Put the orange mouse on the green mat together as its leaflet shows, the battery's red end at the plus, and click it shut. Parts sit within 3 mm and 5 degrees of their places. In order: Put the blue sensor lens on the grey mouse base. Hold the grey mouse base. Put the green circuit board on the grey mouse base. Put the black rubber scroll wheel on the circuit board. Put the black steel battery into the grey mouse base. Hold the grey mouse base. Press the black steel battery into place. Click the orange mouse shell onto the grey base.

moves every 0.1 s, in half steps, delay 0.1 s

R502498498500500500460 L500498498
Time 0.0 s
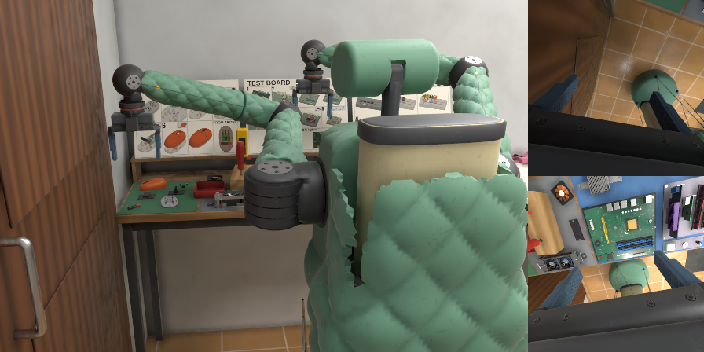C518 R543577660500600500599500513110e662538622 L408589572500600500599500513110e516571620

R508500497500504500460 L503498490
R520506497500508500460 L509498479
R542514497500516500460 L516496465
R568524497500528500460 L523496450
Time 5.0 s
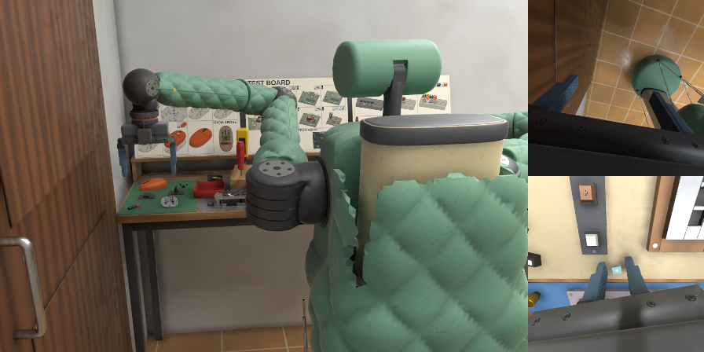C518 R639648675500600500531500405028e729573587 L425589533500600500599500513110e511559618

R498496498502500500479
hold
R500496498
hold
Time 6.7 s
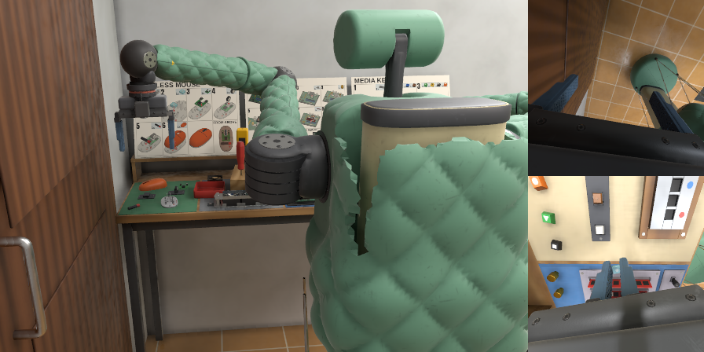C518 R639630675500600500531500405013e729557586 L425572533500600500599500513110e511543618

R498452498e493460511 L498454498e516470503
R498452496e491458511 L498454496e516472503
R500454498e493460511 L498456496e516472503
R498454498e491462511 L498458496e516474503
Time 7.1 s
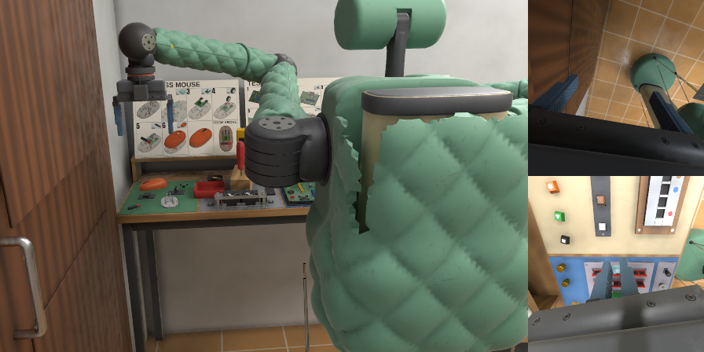C518 R639620675500600500531500405013e729548586 L426562533500600500599500513110e511533618

R498456498e491462511 L498458498e516476503
R498458498e491464511 L498460498e516476503
R500456496e493462511 L498458496e516474503
R500452496e493460511 L498456496e516472503
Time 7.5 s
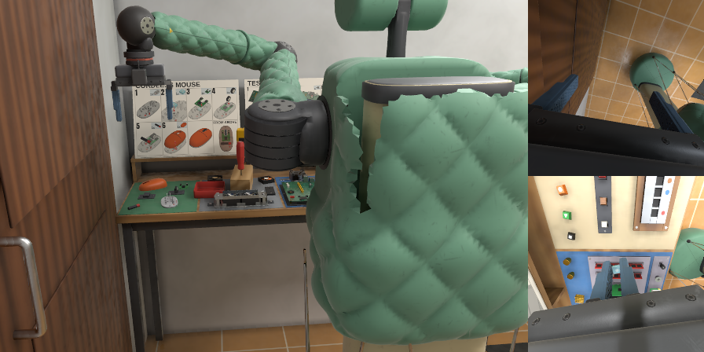C518 R639612675500600500531500405013e729539586 L426553533500600500599500513110e511524618

R498448498e491458511 L498452496e516470503
R498452498e491458513 L498454496e516472503
R498452498e491458513 L498454498e518470503
R498454496e491460511 L498456498e518472503
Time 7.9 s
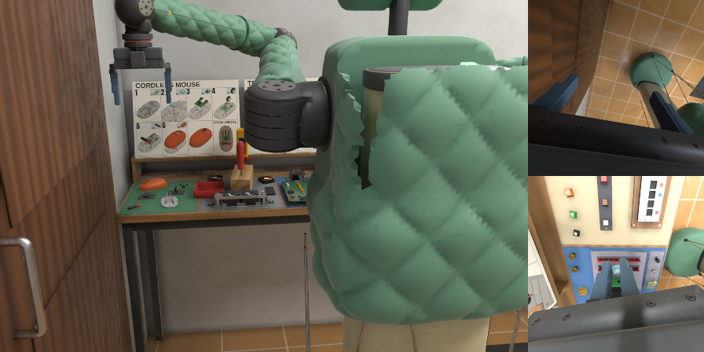C518 R640601675500600500531500405013e729529586 L426543533500600500599500513110e510515618

R498452496e491458511 L498456496e516472503
R498452498e491458511 L498454496e516472503
R498448498e491458511 L498452496e518468501
R498454496e491462511 L498456496e518472503
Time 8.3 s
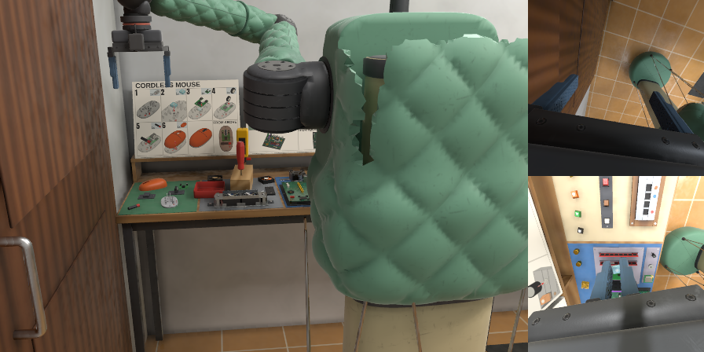C518 R639590675500600500531500405013e729516586 L426532533500600500599500513110e510502618

R500458496e491462513 L498460496e516478503
R498454498e491460513 L496458498e516474503
R498452498e491458513 L496454496e518472503
R498456496e491462513 L498456496e518476503
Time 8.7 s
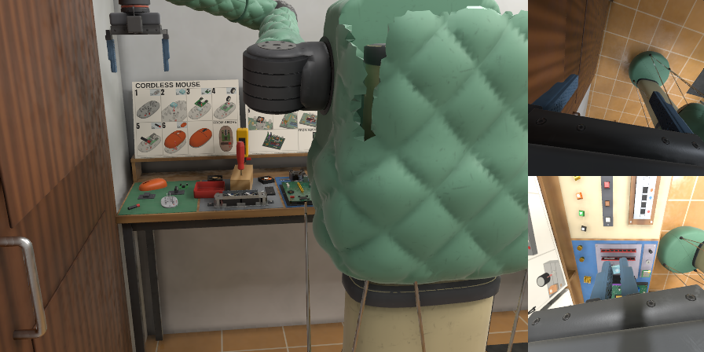C518 R639582675500600500531500405013e729510586 L426524533500600500599500513110e510495618

R498456496e491462513 L498460496e518478503
R498462498e489464513 L498466496e518480503
R498470498e489468513 L498472496e518486505
R498480498e491482513 L498480496
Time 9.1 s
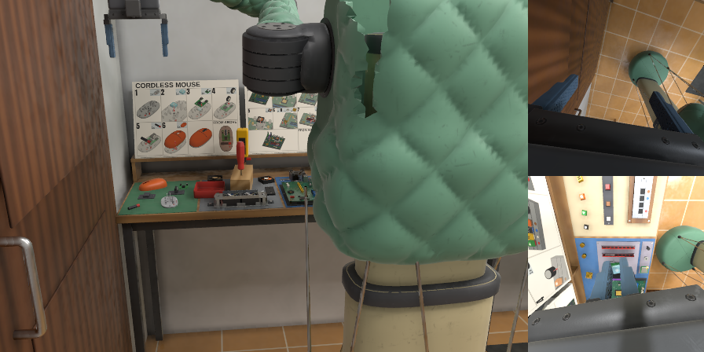C518 R639574675500600500531500405013e729500586 L426516533500600500599500513110e510486618

R500488496e489490513 L498490496
Re491500511
R498492498
hold
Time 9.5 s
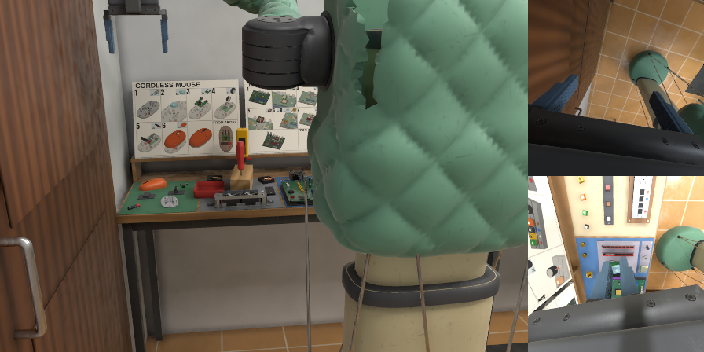C518 R640573675500600500531500405013e729497586 L426514533500600500599500513110e510484618

hold
hold
B500500502
B501498508
B502496517
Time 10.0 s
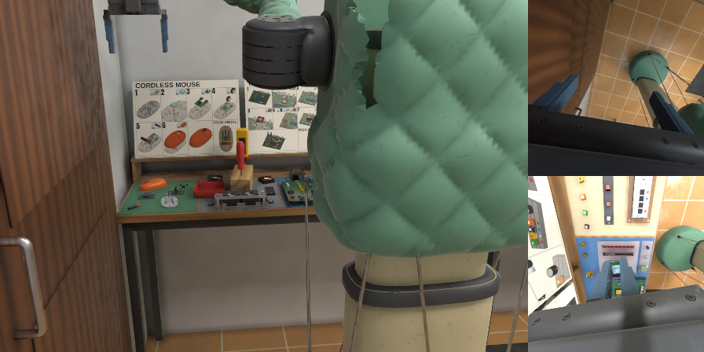C518 R639573675500600500531500405013e729497586 L426514533500600500599500513110e510484618

B503494526
B504492534
B505491542
B506489550
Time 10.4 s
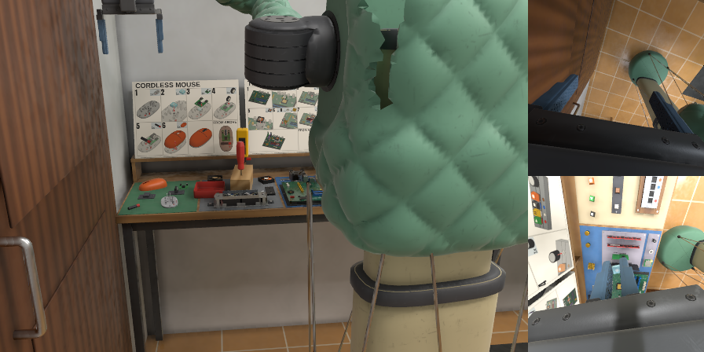C518 R626573681500600500538500408013e722497600 L424514524500600500598500520110e502484615

B506488556
B507487565
B508485569
B509484573
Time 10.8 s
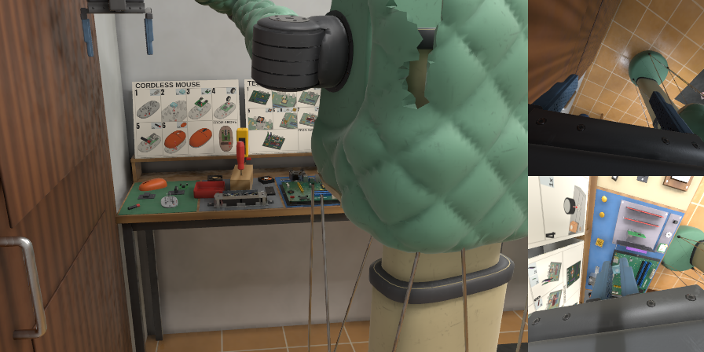C518 R595573692500600500554500416013e703497628 L423514502500600500593500537110e483484605

B509484578
B510483581
B510483579
B509483580
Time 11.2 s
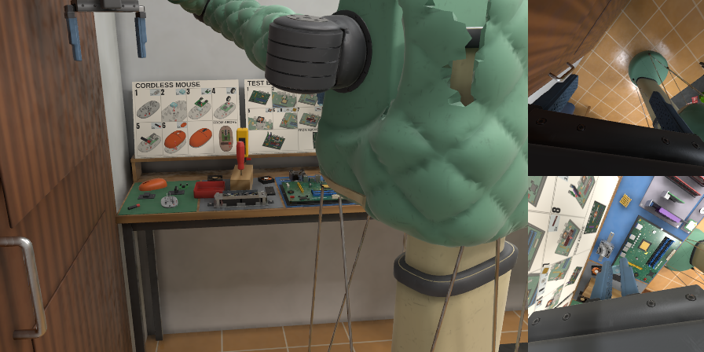C518 R550573698500600500572500430013e670497661 L427514473500600500582500557110e462484588

B509483579
B510483578
B509484575
B508484574
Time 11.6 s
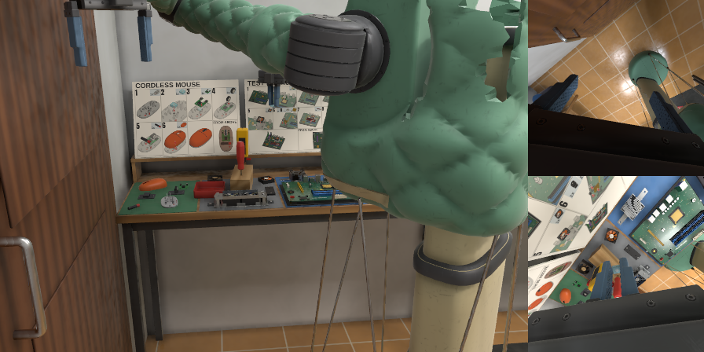C518 R504572693500600500586500450013e630497686 L438514445500600500566500575110e445484565

B508485568
B508487563
B507488556
B506489551
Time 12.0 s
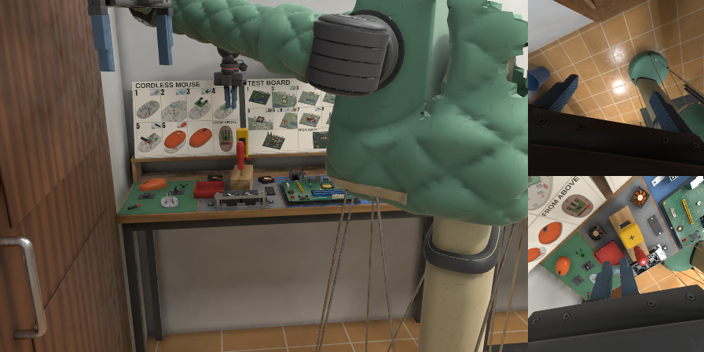C518 R466573680500600500595500469013e590497700 L453514424500600500548500588110e435484542

B504491542
B503493533
B503495525
B502496517
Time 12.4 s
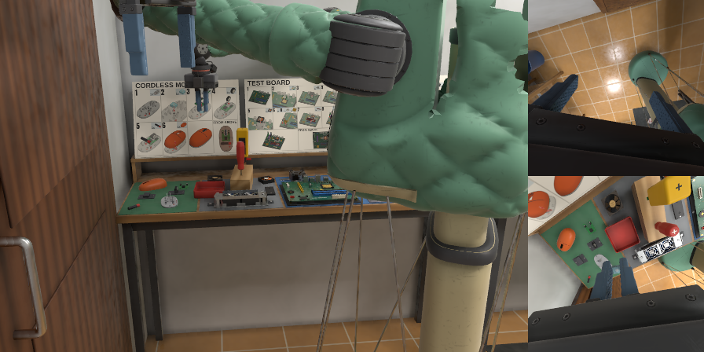C518 R443573668500600500598500482013e564497703 L465514412500600500536500593110e431484527

B501498508
hold
hold
hold
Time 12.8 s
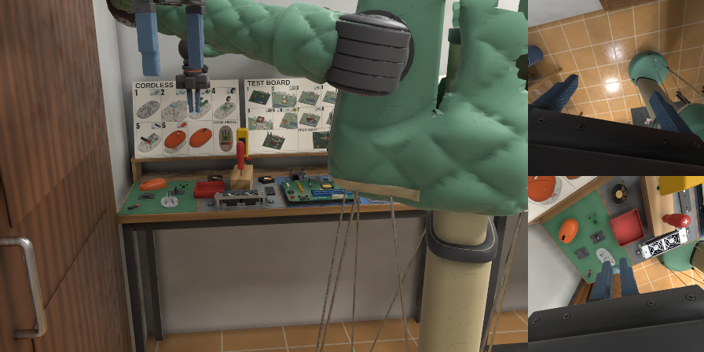C518 R438573664500600500599500485013e557497704 L468514409500600500533500594110e430484523

R495506490500498500500 L502500496
R487520483500494500500
R474542472500488500500
R461562461500484500500
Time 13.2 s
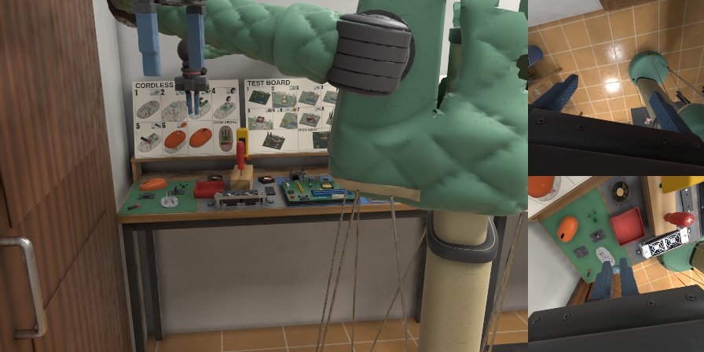C518 R437575663500600500599500487013e555498703 L468514409500600500533500594110e430484523

R454576451500480500500
R452580447500478502500e416526474
R452582447500478502500
R452582447500478502500
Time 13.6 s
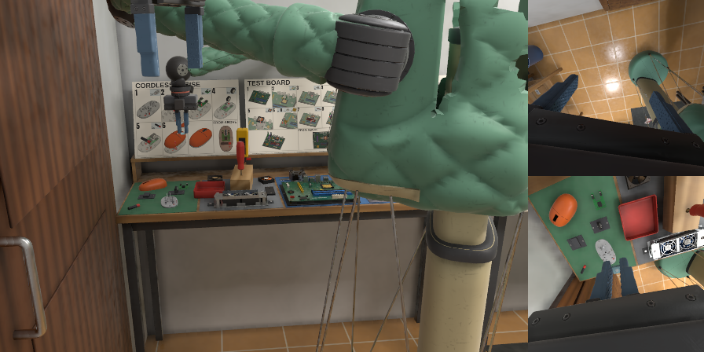C518 R427592653500600500600500502013e541503700 L468514410500600500533500594110e430484523

R459588455502480502500
R465598460502482500500
R476600472500488500500e438550468
R483606481500492502500
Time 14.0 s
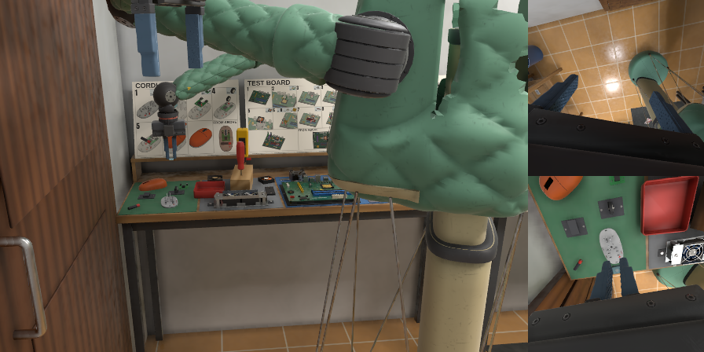C518 R417612644500600500599500517013e525512693 L468514409500600500533500594110e431484523

R491598489500496502500
R497588492
R500564496
R502536498
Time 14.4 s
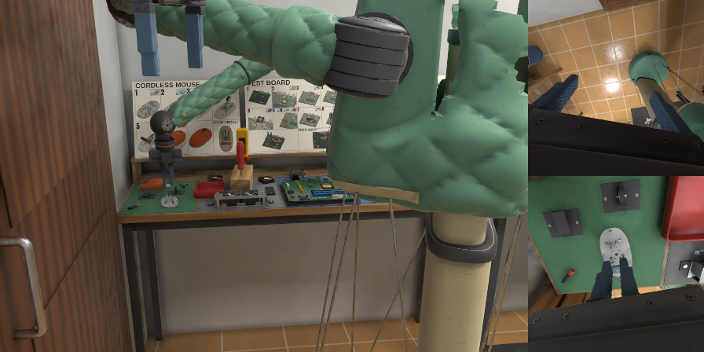C518 R414635641500600500598500521013e518523689 L468514410500600500533500594110e431484523

R502514496
R502500498500498500500
hold
hold
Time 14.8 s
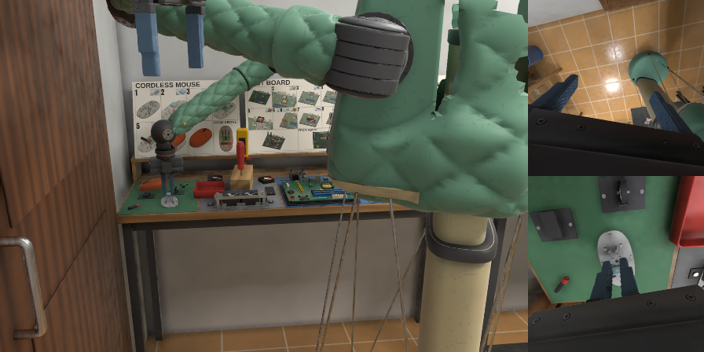C518 R414640641500600500598500522013e517526688 L468514409500600500533500594110e431484523

R500502498
R500508496
R502512496
R502512498
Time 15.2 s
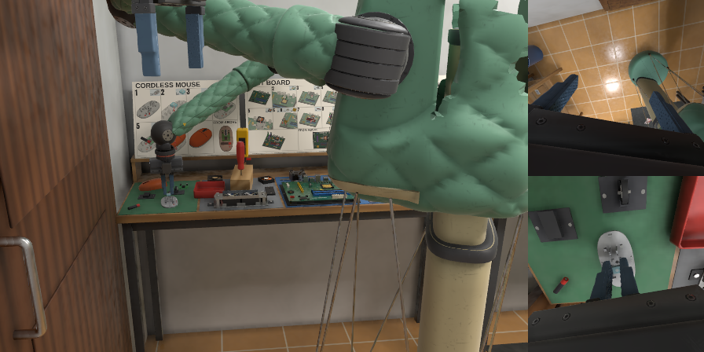C518 R414641641500600500598500522013e516526688 L468514410500600500533500594110e431484523

R502510498
R502508498
R502506498
R502504500
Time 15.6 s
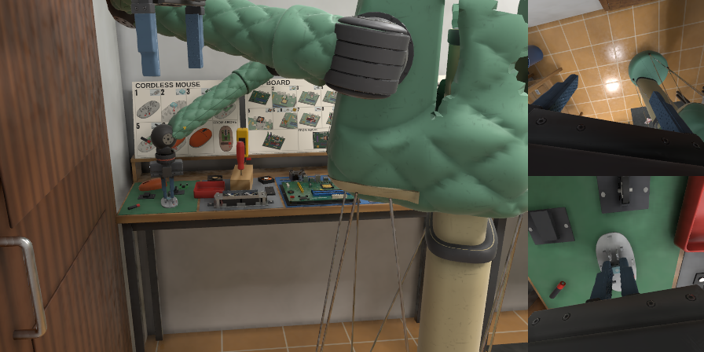C518 R414645641500600500598500522013e516528687 L468514410500600500533500594110e431484523

R502502500
R502502498
R500504498
R500506498
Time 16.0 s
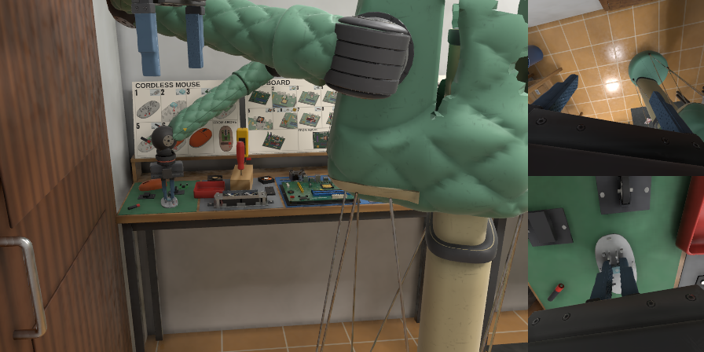C518 R414646641500600500598500522013e516529687 L468514410500600500533500594110e431484523

R502502498
hold
hold
R502502498502500500510
R502502498502500500507
